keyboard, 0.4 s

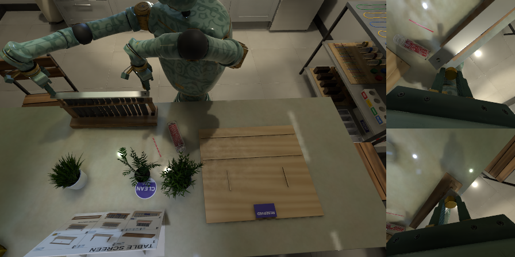R -656 735 595, 0 100 -1, -80 0 60, 26. L -214 738 638, 0 100 0, -61 0 79, 26. Base. Camera 1013, 2 88 48, 100 -2 0

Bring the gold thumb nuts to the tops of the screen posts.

R> a1 f7 x26 L> f3 x26
